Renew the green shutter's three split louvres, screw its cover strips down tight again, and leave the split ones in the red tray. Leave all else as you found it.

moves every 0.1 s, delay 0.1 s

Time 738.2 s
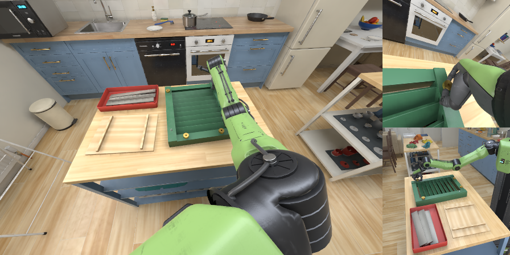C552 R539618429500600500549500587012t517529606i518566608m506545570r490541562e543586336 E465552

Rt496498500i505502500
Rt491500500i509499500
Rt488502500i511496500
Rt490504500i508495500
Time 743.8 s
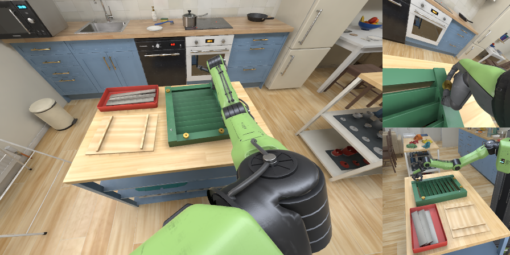C552 R539617429500600500549500587009t516531607i518565609m506545570r490541562e543586336 E465552

Rt501497499i499503499
Rt500497499i500504499
Rt497498500i504502500
Rt492500500i508499500
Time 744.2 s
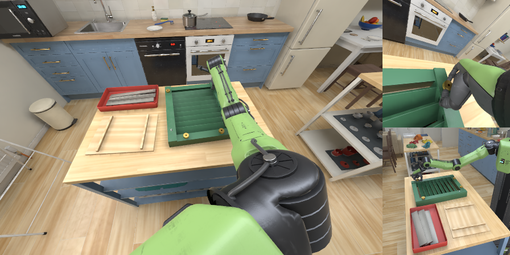C552 R539618429500600500549500587014t516527606i519568608m506545570r490541562e543586336 E465552

Rt488502500i511496500
Rt489503500i510495500
Rt495504500i505495500
Rt501506500i499494499
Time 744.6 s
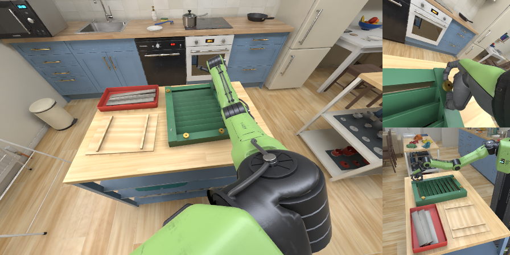C552 R539618429500600500549500587009t504530606i531563608m506545570r490541562e543586336 E465552

Rt504508499i495493498
Rt505506499
Rt505504499
Ri496496498
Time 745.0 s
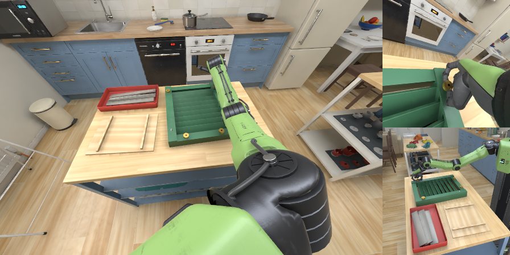C552 R539617429500600500549500587004t506534606i528560608m506545570r490541562e543586336 E465552

Rt506503498i496497498
Rt507503498i495497498
Rt508502498i495497498
Rt508502498i495496498
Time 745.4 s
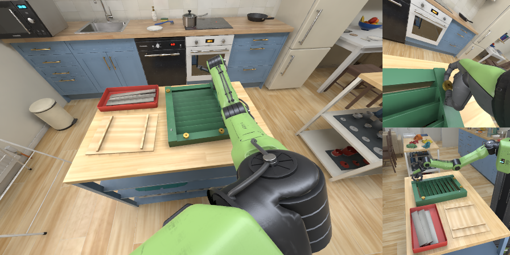C552 R539617429500600500549500587007t511533607i524564609m506545570r490541562e543586336 E465552

Rt507503497i495495497
Rt506503497
Rt503498499i497499499
Rt502498499i499501499
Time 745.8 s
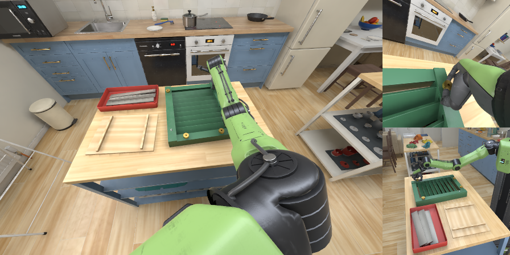C552 R539618429500600500549500587010t517530607i518565608m506545570r490541562e543586336 E465552

Rt501497499i500504499
Rt498498500i502503500
Rt493499500i506501500
Rt489501500i510497500
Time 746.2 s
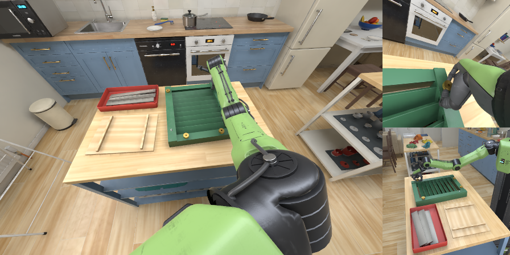C552 R539618429500600500549500587014t515528606i520568608m506545570r490541562e543586336 E465552

Rt488503500i511495500
Rt493504500i507495500
Rt498505500i501494500
Rt504507499i497493499
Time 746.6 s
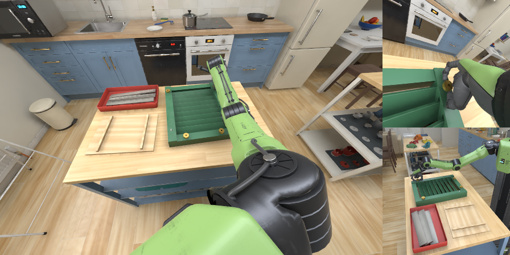C552 R539618429500600500549500587007t504531606i530562608m506545570r490541562e543586336 E465552

Rt505507499i496493498
Rt505504499i496495498
Rt505503499i496496498
Rt506503498i496497498
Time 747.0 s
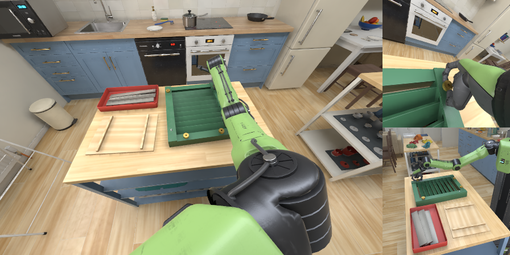C552 R539617429500600500549500587004t507533606i528560608m506545570r490541562e543586336 E465552

Rt506503498i495497498
Rt507502498i494497498
Rt508502497
Rt507502497i495495497
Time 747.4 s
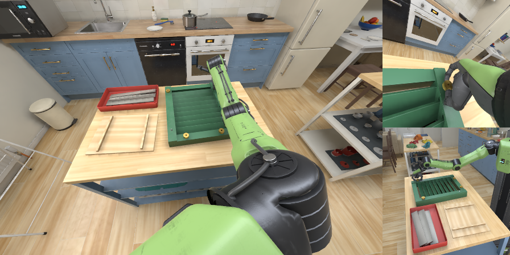C552 R539617429500600500549500587007t512532607i522564609m506545570r490541562e543586336 E465552

Rt507503497i496494497
hold
Rt502498499i499500499
Rt501497499i500503499
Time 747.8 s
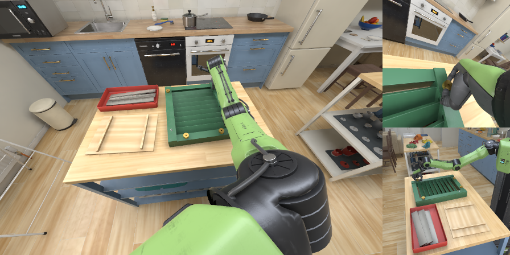C552 R539618429500600500549500587010t517530606i517565608m506545570r490541562e543586336 E465552

Rt500497499i501504499
Rt496498500i505502500
Rt491500500i509499500
Rt488502500i511496500
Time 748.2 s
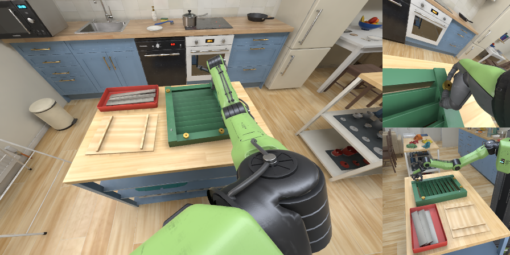C552 R539617429500600500549500587014t513527606i523568608m506545570r490541562e543586336 E465552

Rt490504500i508495500
Rt495505500i503494500
Rt501507500i498493499
Rt505507499i496493498
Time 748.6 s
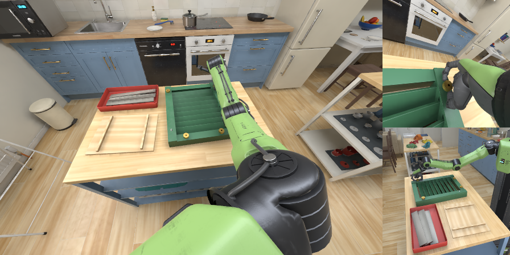C552 R539618429500600500549500587005t504533606i530561608m506545570r490541562e543586336 E465552

Rt505505499i496495498
Rt505503499
Rt505503499i496496498
Rt506503498i495497498
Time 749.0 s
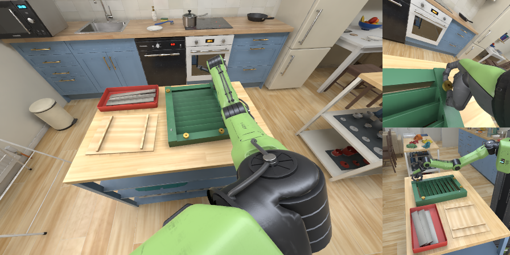C552 R539617429500600500549500587004t507534606i527561608m506545570r490541562e543586336 E465552

Rt507502498i495497498
Rt508502498i495496498
Rt508502498i495495498
Rt507503497i495495497
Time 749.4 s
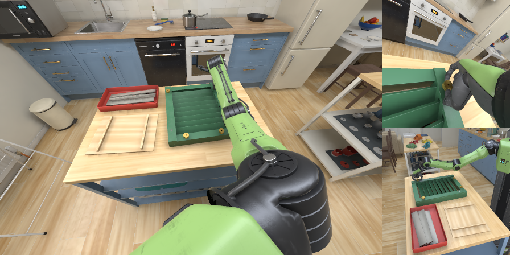C552 R539617429500600500549500587008t513532607i522564609m506545570r490541562e543586336 E465552

Rt506503497
Rt503498499i498499499
Rt502497499i500502499
Rt501497499i500503499
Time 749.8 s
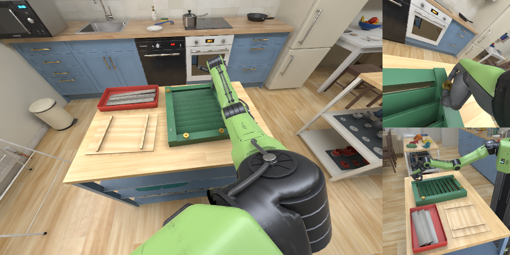C552 R539618429500600500549500587011t517529606i517566608m506545570r490541562e543586336 E465552

Rt498498500i503503500
Rt492500500i507500500
Rt488502500i511497500
Rt488503500i510495500
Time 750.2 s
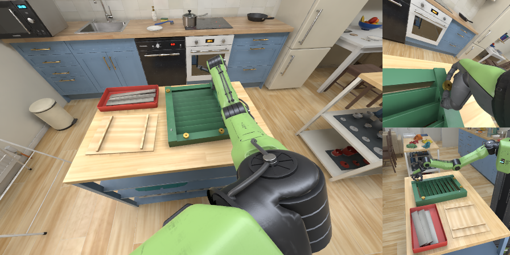C552 R539618429500600500549500587013t510528606i525567608m506545570r490541562e543586336 E465552

Rt494504500i506495500
Rt500505500i500494499
Rt504507499i496493498
Rt505507499i496493498
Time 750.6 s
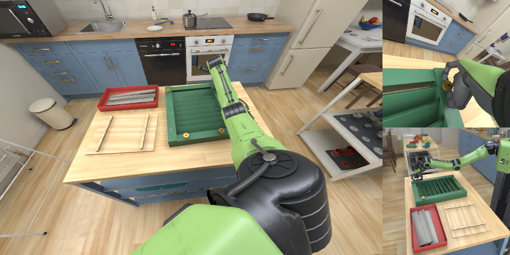C552 R539618429500600500549500587004t505533606i529560607m506545570r490541562e543586336 E465552

Rt505504499i497496499
Rt505503499i496496499
Rt506503498i496497498
Rt507503498i495497498
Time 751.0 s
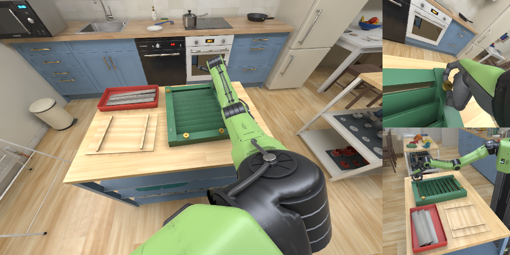C552 R539617429500600500549500587005t507533607i527561608m506545570r490541562e543586336 E465552

Rt508502498i495497498
Rt508502497i494496497
Rt507503497i495495497
Rt506503497i496494497
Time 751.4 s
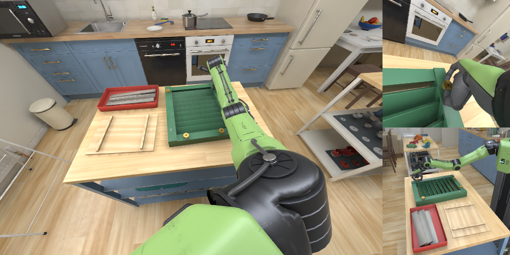C552 R539617429500600500549500587008t514532607i520565608m506545570r490541562e543586336 E465552

hold
Rt502498499i499501499
Rt501497499i500504499
Rt499497500i501503500
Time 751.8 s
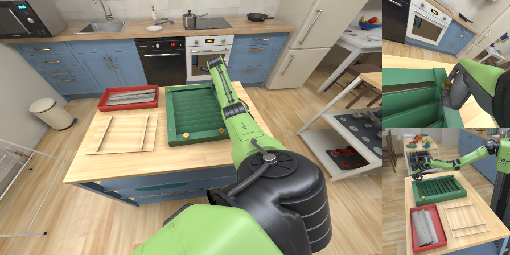C552 R539618429500600500549500587012t517529606i518567608m506545570r490541562e543586336 E465552

Rt495499500i505501500
Rt490501500i510498500
Rt488502500i512496500
Rt491503500i508495500
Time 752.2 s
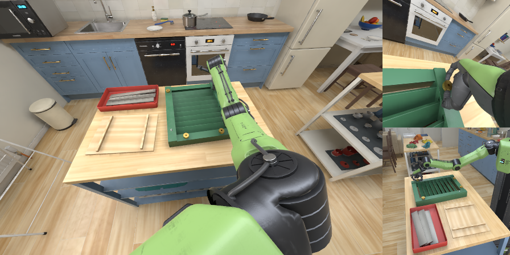C552 R539618429500600500549500587012t508529606i528566608m506545570r490541562e543586336 E465552

Rt497505500i502494500
Rt502507499i497493499
Rt505508499i495493498
Rt505505499
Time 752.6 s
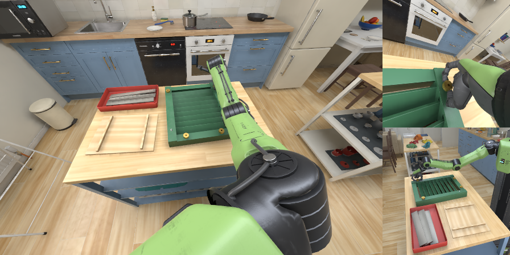C552 R539618429500600500549500587004t505534606i529560608m506545570r490541562e543586336 E465552

Rt505503499
Rt506503498i496496498
Rt506502498i495497498
Rt507502498i494497498
